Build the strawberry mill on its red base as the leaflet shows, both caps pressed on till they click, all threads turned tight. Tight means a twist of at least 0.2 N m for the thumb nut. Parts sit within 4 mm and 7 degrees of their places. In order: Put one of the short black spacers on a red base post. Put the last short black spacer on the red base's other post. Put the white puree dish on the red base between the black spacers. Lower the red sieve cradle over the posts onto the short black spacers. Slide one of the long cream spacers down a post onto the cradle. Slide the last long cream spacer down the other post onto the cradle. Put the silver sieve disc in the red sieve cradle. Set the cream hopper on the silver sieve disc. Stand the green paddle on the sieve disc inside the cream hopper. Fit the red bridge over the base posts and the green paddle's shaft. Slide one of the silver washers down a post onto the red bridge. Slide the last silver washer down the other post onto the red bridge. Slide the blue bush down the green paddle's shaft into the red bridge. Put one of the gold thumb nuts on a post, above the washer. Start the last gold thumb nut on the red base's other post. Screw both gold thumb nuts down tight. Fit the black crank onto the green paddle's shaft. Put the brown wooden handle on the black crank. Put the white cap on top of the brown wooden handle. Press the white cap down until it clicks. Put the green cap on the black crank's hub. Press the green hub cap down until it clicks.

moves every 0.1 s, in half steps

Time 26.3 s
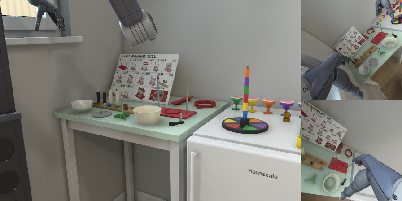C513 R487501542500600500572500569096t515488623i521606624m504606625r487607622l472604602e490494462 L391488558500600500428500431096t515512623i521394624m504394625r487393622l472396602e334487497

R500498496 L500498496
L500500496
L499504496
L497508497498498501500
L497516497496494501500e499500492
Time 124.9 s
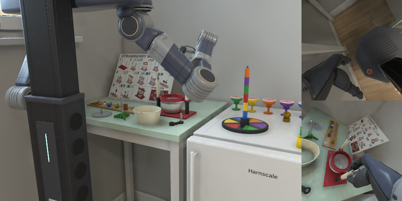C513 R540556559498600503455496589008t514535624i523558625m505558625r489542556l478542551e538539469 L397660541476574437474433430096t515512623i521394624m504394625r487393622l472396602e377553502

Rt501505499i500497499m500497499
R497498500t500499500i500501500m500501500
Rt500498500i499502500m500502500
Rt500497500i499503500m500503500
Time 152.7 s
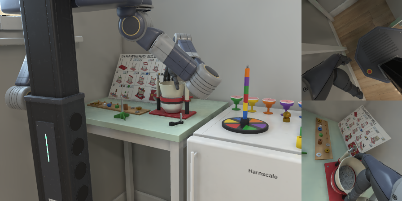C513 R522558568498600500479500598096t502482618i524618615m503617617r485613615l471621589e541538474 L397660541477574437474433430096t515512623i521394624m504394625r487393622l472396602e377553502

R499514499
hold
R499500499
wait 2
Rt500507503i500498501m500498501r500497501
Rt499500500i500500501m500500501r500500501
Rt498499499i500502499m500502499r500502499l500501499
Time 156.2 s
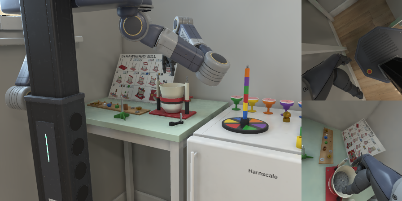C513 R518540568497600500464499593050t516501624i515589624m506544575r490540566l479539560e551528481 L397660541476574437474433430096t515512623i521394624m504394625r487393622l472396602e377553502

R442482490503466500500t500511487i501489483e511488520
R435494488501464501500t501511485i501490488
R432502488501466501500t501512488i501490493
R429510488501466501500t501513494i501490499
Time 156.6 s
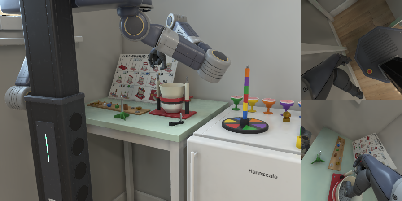C513 R506538566497600501443497582031t516514610i516576608m506544575r490540566l479539560e553527486 L397660541477574437474433430096t515512623i521394624m504394625r487393622l472396602e377553502

R427514485501466501500i500495500
R425518484501466501500t501509499i501495500
R425522487501466501500t499499499i500498499e497510534
R425524487503466503500t500502498i502492496m500500498r500501498l500500498
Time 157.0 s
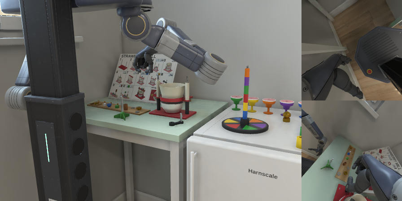C513 R488542562496600501422496562014t517526606i517568608m506544574r490540566l479539560e552529494 L397660541477574437474433430096t515512623i521394624m504394625r487393622l472396602e377553502

R427524485501466501500t500499500i500497500m501500500r500501500l501500500
R428526487503466500500t501502500i500499501m500500501r500500501l500500501
R432532488503466500500i499500501m500500501l500500501
R438536488501468501500t500509498i501492497m500500498r500500498l500500498
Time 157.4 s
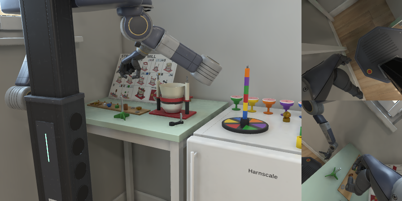C513 R472549560495600501408495539012t517527606i518565607m506544574r490540566l479539560e549533503 L397660541477574437474433430096t515512623i521394624m504394625r487393622l472396602e377553502

R448538490503470503500t500502500i500501500m500500499r499500500l501500500
R462540493501474501500t500500501m500500501r500500501
R479540496501482501500r500500501l500500501e493510504
R492532497501490501500m500500501e496508493
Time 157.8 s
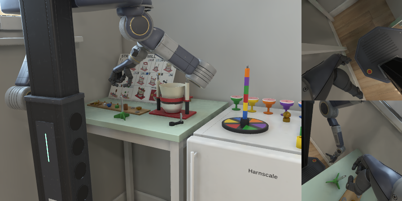C513 R464558558494600501402493520010t517529606i518565607m506543574r490540566l479539560e546536508 L397660541477574437474433430096t515512623i521394624m504394625r487393622l472396602e377553502

R499522499
R500512497
hold
R499500499
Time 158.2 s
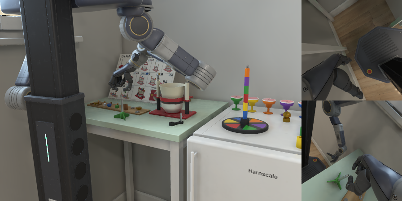C513 R464561558493600501402493519011t517529607i518565607m506543575r490540566l478539560e545537506 L397660541477574437474433430096t515512623i521394624m504394625r487393622l472396602e377553502

hold
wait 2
R500512500
R500524500
R499528499
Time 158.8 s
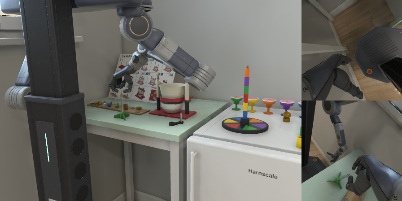C513 R464564558493600501402493519011t517529607i518565607m506543575r490540566l478539560e545538505 L397660541477574437474433430096t515512623i521394624m504394625r487393622l472396602e377553502

R499526499
R499524499
R500522497
R499512499
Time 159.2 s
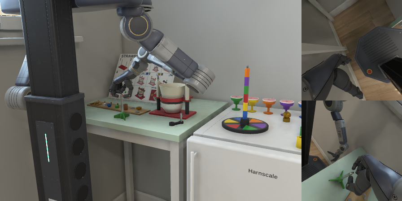C513 R464569558493600501402493519011t517529607i518565607m506543575r490540566l478539560e544540502 L397660541477574437474433430096t515512623i521394624m504394625r487393622l472396602e377553502

hold
R499500499
hold
Rt500504500i500496501
Rt500505500
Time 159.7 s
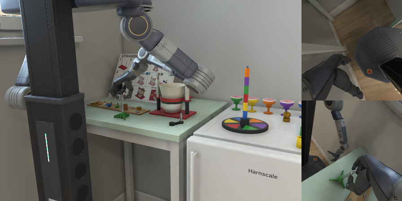C513 R464570558493600501402493519008t517531607i518564608m506543574r490540566l478539560e543541501 L397660541477574437474433430096t515512623i521394624m504394625r487393622l472396602e377553502

Ri500495500
Ri501494500
Rt500501500
Rt500501500i501495500
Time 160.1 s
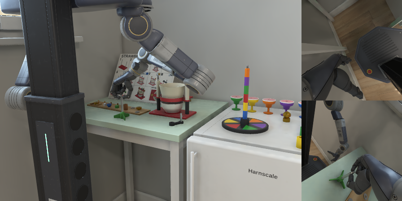C513 R464570558493600501402493519001t517534607i519557608m506543574r490540566l478539560e543541501 L397660541477574437474433430096t515512623i521394624m504394625r487393622l472396602e377553502

Rt500502500i500495500
Rt500503500i500495500
Rt500499499i500499499
Rt501501498i501497497m500500499r500500499l500500499
Rt501504497i501495496m500500497r500500497l501500497
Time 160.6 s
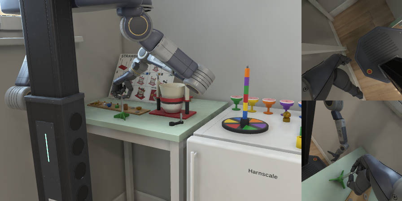C513 R464570558493600501402493519000t517534606i519555608m506543574r490540566l478539559e543541501 L397660541477574437474433430096t515512623i521394624m504394625r487393622l472396602e377553502

Rt501505497
Rt500506498m500500497r500500497l501501497
Ri501495498m500500497r500500497l501500498
Rm500500497l500500498
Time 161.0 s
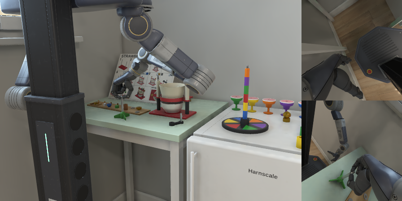C513 R464570558493600501402493519000t518535606i519554608m507544570r490540562l479540556e543541501 L397660541477574437474433430096t515512623i521394624m504394625r487393622l472396602e377553502

Rm500500497r500500497l500500498
Rm500500497l500500498
R499496499
R499488499m500500497r500501498l500501498
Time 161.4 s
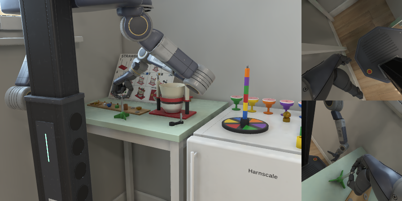C513 R464570558493600501402493519000t517535606i519554608m507544567r490540559l479540553e543541502 L397660541477574437474433430096t515512623i521394624m504394625r487393622l472396602e377553502

R499476499
R499458499500504500500
R499440499500508500500m500501498r500501498l500501499
R500420497500516500500
